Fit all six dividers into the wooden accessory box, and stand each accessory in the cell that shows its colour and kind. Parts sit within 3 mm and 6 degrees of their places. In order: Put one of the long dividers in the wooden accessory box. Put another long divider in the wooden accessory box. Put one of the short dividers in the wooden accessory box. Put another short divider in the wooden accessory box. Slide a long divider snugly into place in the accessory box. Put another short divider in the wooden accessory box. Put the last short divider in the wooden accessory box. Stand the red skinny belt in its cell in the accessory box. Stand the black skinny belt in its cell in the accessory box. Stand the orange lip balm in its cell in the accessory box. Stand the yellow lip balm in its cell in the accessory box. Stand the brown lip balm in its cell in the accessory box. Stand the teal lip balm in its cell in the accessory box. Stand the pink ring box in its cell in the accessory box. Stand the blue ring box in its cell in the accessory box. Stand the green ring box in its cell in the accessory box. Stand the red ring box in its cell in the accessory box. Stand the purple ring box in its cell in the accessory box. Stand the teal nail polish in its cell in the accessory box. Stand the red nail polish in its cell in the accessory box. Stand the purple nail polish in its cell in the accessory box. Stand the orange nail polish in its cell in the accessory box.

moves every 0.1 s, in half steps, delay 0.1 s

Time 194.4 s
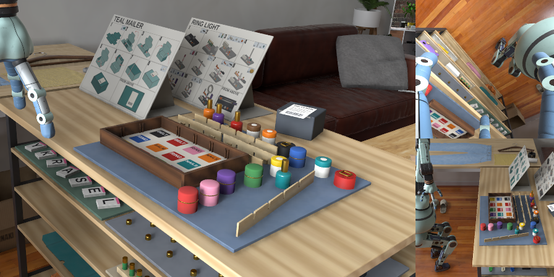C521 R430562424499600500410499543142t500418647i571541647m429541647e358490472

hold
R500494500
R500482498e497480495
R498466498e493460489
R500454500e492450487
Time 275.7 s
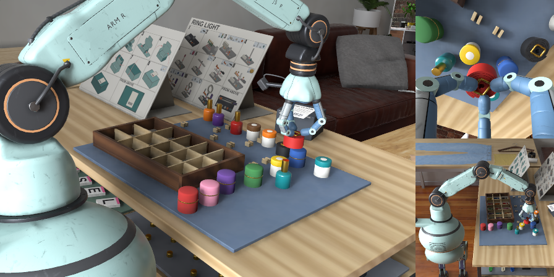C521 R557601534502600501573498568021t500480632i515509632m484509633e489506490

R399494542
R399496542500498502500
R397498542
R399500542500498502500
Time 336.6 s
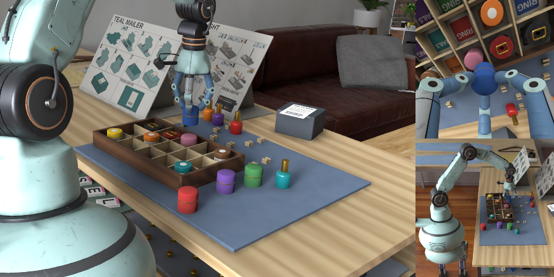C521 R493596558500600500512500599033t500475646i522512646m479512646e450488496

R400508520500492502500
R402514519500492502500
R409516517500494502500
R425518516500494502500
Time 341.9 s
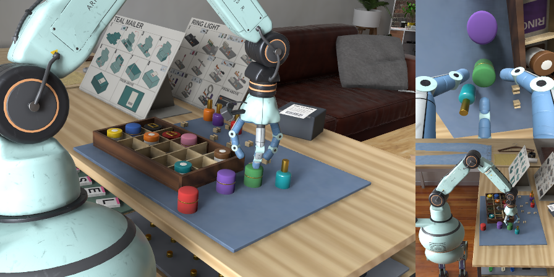C521 R534610513499600500498500600052t500466646i530517646m470517646e475489484

hold
hold
R500512500
R500522500498500502500t500504500i496498500m505497500
R500522500t500500501i499499500m502499500
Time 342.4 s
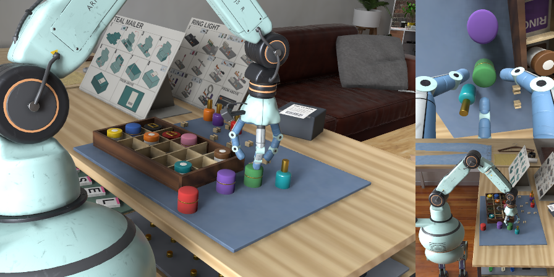C521 R535611513500600500498500600052t500466646i530517646m470517646e475490484

R500516500t500506499i491495498m509495498
R498510500t500504500i497498500m504498500
R500506500i497498501
Rt500503501i498499501m502499501
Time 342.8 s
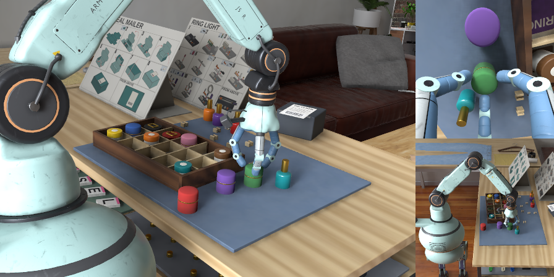C521 R534614513499600499498501600040t500471646i524514645m476514645e477492486

Rt500503501i497498501
Rt500504499i494497498m505497498
Rt500510496i487493494m513492494
Rt500514493i481489490m519489490
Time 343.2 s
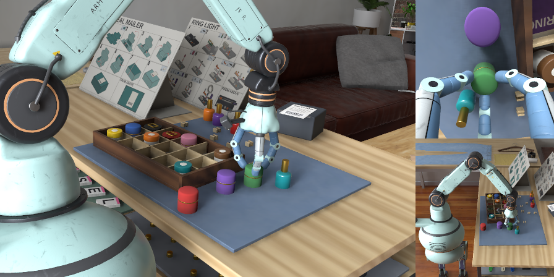C521 R534615513499600499498501600036t500474647i522513647m478513646e477492486

Rt500513495i484490492m517491492
Rt500512495
R498492500t500509497i488493495m512493495
R496480501
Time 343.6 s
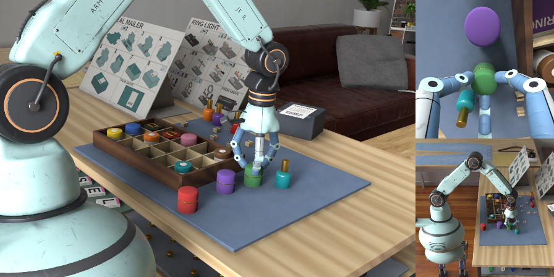C521 R534615513499600499498501600034t500475646i522512646m479512646e477492486

R485460504500498500500
R471444508
R446440513500494500500
R425446520500492500500
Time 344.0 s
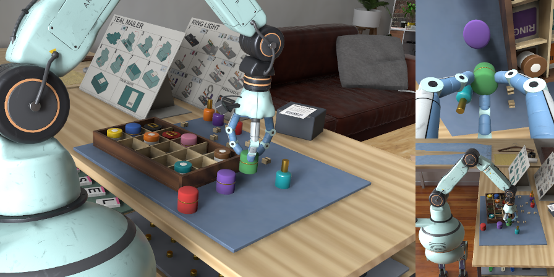C521 R530605514499600500497500600034t500474646i522512646m479512646e472487484

R412458524500492500500
R406470523500490500500t500512495i485492493m514491493
R404480525500490502500t500510496i487493494m512492495
R402488525500490502500t500511495i486492493m514491493
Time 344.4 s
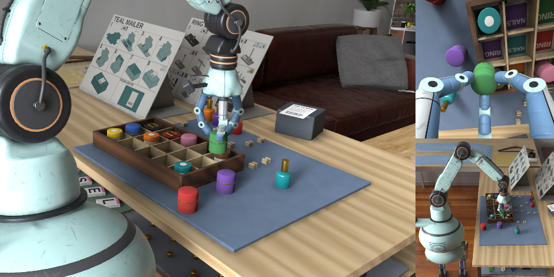C521 R510597519500600500490500599034t500474646i522512646m479512646e456479481

R399494526500490502500t500513495i484490492m516490492
R399500526500490502500t500514494i482489491m518490491
R404508525500490502500t500515494m519489491
R408516523502492500500
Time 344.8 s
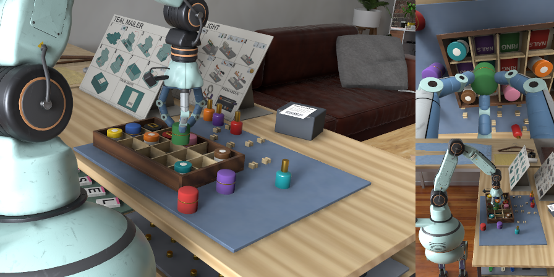C521 R489596524500600499482501598033t500475646i521512646m479512646e443475478

R425522520502494500500
R443526514500494502500
R469524508
R487518504t500510496i488493495m511493495
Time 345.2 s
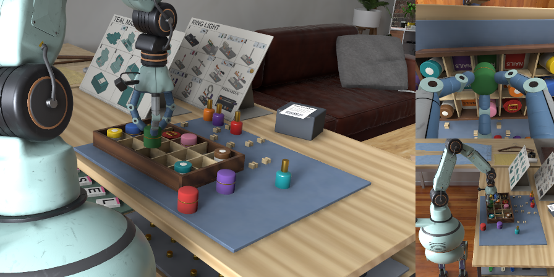C521 R474601528500600499478501597033t500474646i522512646m479512646e437475479

R496510501
hold
hold
hold
R502500500
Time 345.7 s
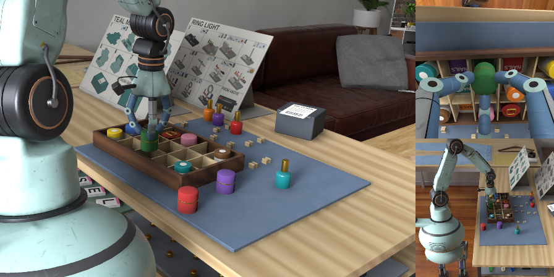C521 R473603528500600500478500597034t500474646i522512646m479512646e437476481

R502502500
R500506500500498498500
R500510500
R500520500
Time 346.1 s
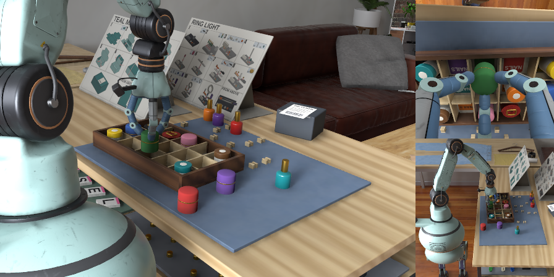C521 R473604528501600500477500597034t500474646i522512646m479512646e437476481

R500530500
R500532500
R500530500
R500522500
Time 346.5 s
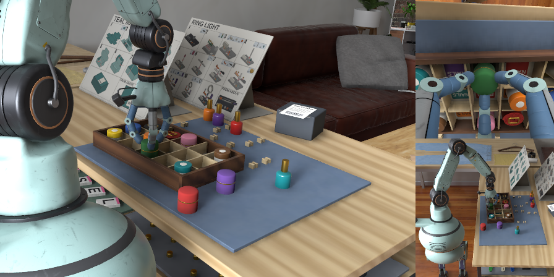C521 R473610528501600500477501597034t500474646i522512646m479512646e439478485

R500514500t500507497i491494496m509494496
R500508500t500503499i497498499m503498499
R500504500t500499500i501501500m499501500
Rt500497500i503502500m497502500
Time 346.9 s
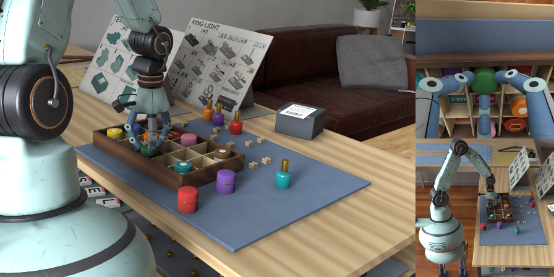C521 R473613528501600500477500597035t500473646i522512646m478512646e440480487

Rt500497500
Ri502501500m498501500
Ri502501500m497502500
Rt500499500i502501500
R500492500i502501500
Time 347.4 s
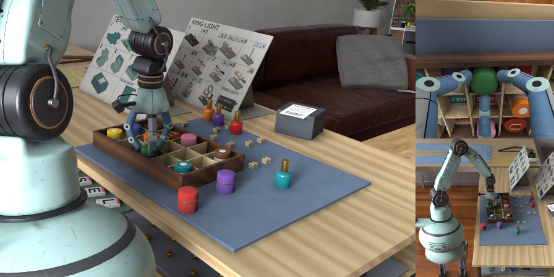C521 R473613528501600500477500597042t500470646i525514646m475514646e440480487

R502482498t500496501i504503501m496502501
R508472485
R517468468t500497500
R528478443m499501500
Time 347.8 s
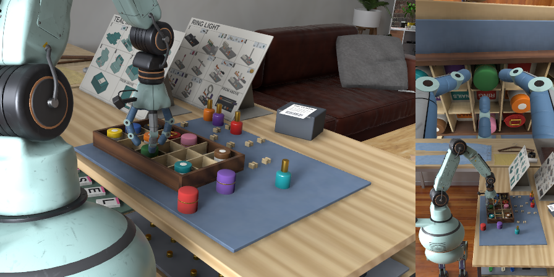C521 R474609527501600500477500597050t500467647i529517647m471516647e439478484

R539490421t500499500
R545496411
R545500411
R545502409
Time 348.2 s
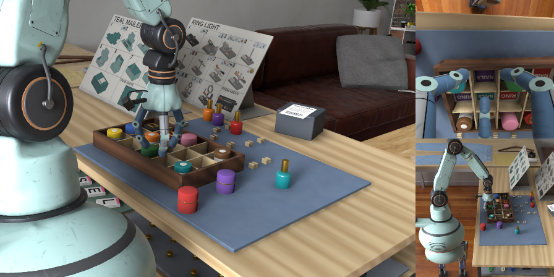C521 R481606511500600500477500597052t500466647i530517647m470517647e441474476

R545504409
R543506411498502500500
R543508413
R536510428498500500500
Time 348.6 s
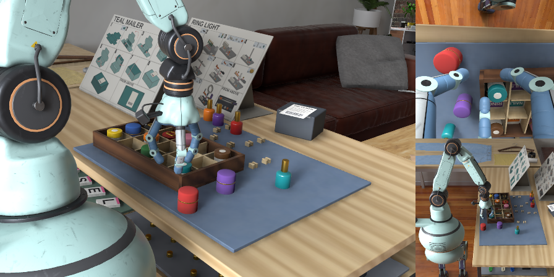C521 R491606492500600501477499597053t500465647i530517647m470517647e445472470

R528512443
R519512464
R511510481
R503506492
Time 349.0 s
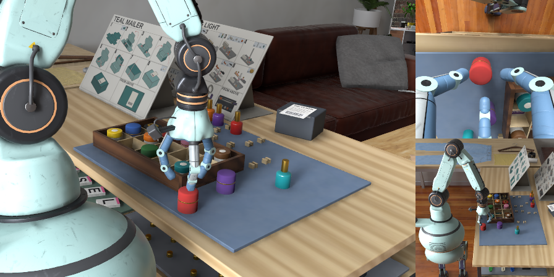C521 R497608480499600501477499597053t500465647i530517647m470517647e452472468

R500502498
R500502500500500500500
hold
R500500500
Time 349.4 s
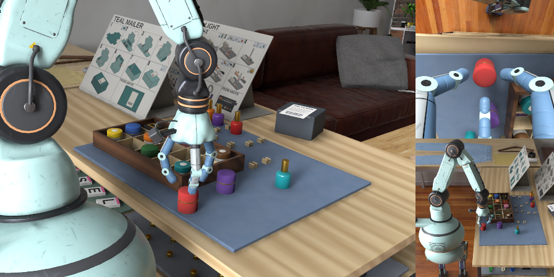C521 R498609479499600500477500597053t500465647i530517647m470517647e453473468

hold
R500502500
R500510500
R498518500t500505500i495497500m504497500
R498520500
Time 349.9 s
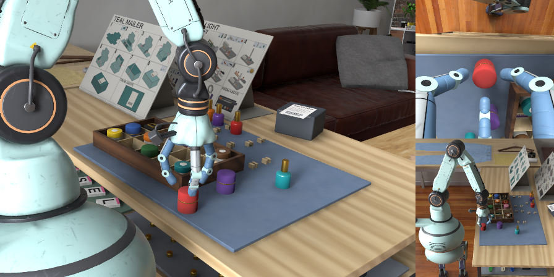C521 R498611479499600500477500597052t500466647i529517647m470517647e453473469

R500516500t500505500i495497500m504497500
R500512500t500505500i495497500m505498500
Rt500505500m505498500
R500502500t500503499i495497498m504498499
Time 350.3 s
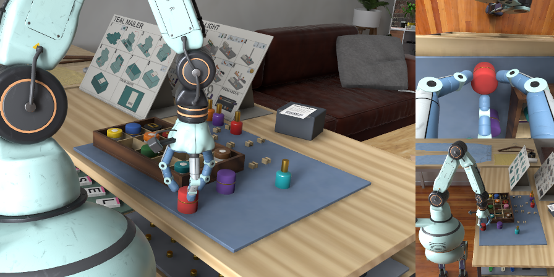C521 R498614478499600500477500597038t500473647i523514647m476514647e457475470

Rt500508497i489494495m510494496
Rt500512495i484491492m515491493
Ri485491493
Rm515491493
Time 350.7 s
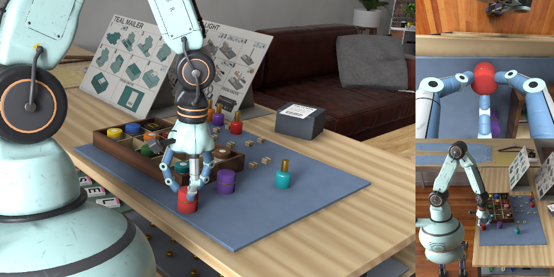C521 R498614478499600500477500597034t500475646i521512646m478512646e457475471

Rt500512495
R500498500
R500492500
R500480502
R496462514500498500500i485490493m516491492
R492446527500494500500
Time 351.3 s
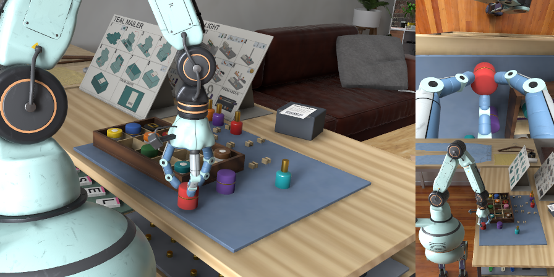C521 R497611479499600500477500597034t500475646i521512646m478513646e455474470

R487442551500490500500
R483446574500486500500t500513495i484491493
R480458586500482500500
R479470592500480502500
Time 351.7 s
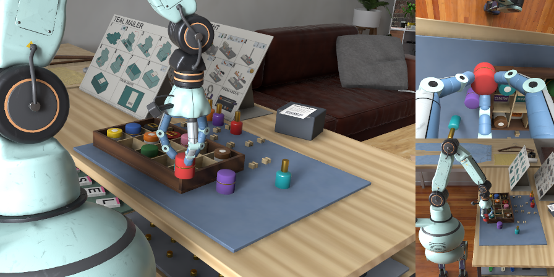C521 R494599492500600500469500595033t500475646i521512646m479513646e443471467

R478480596502480502500
R478488598502480502500
R478496596502480500500
R478502598502478500500
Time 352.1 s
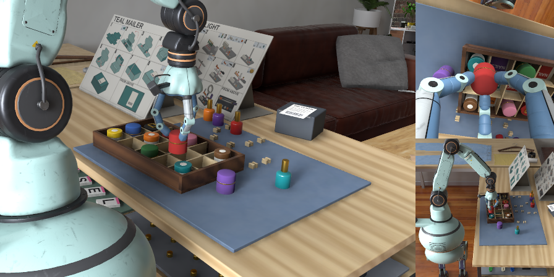C521 R490595513499600499454500589033t500475646i521512646m479513646e441472472

R478508596502480500500t500512495i485491493m515491493
R479516592502482500500
R482524572502484502500
R487528553502488502500
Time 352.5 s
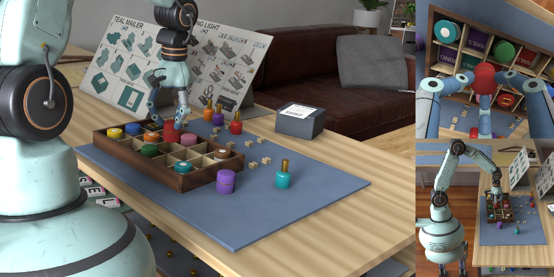C521 R485598533500600499442500581033t500475646i521512646m479513646e442477481

R494524529502494500500
R498518512
R499510504
hold
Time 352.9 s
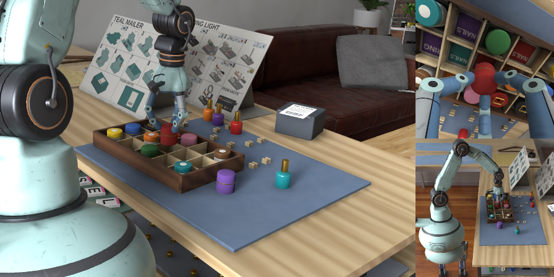C521 R483602538499600500439500579033t500475646i521512646m479513646e444480488

hold
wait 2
R500502500498498500500
R502506500
R502510500
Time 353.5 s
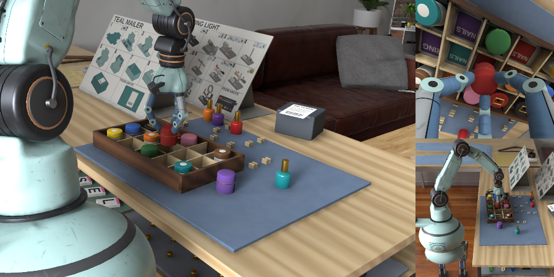C521 R483603538499600499438500579033t500475646i521512646m479513646e444481488

R500520500
R500530500
R500532500
R500530500
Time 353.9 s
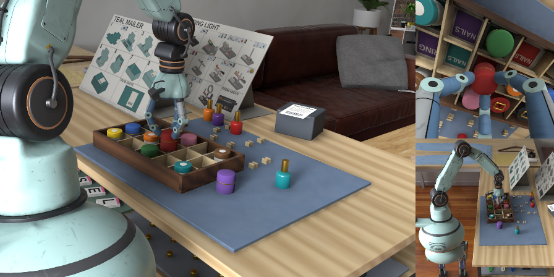C521 R484607538499600499438500578033t500475646i521512646m479513646e445483491

R498522500
R498516500t500509497i488493495m511492495
R500508500t500503499i496497499m504497499
R500504500t500499500i501501500m499501500
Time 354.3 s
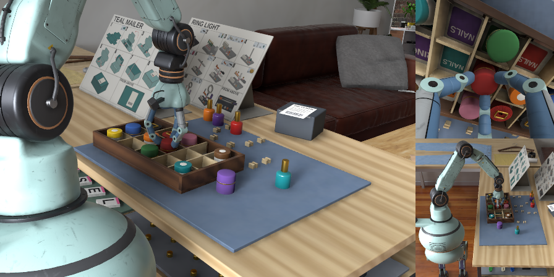C521 R483612538499600499438500578034t500475646i521512646m478512646e447485493

Rt500497500i503502500m498502500
Rt500496500i503502500m497502500
hold
Ri503501500m498501500
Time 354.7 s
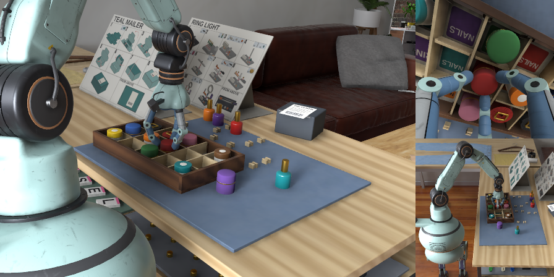C521 R483613538499600499438500578040t500471646i524514646m476514646e447485493

R500498500i502501500m498501500
R500492500t500499500i502501500
R502484498t500496500i504502500m496502500
R509474491
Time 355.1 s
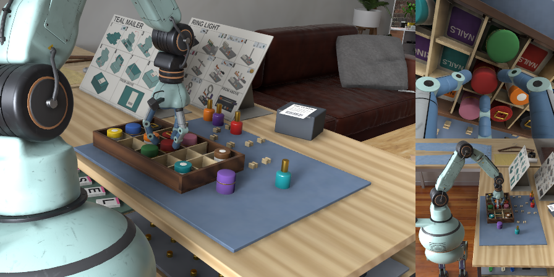C521 R483612538499600499438500578045t500469646i527515646m474516646e447485493

R521468479
R540476459i501501500
R555488441500502500500
R562496434
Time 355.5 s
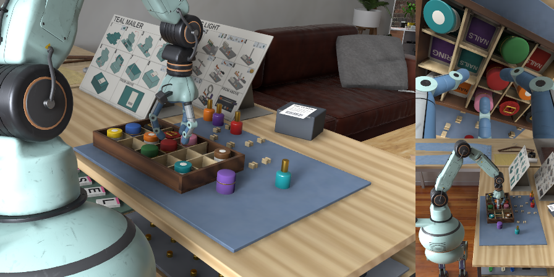C521 R490606532499600499438500578052t500466646i530517647m471517646e447481488

R564500432
R564502434
R564504434
R562506436500502500500
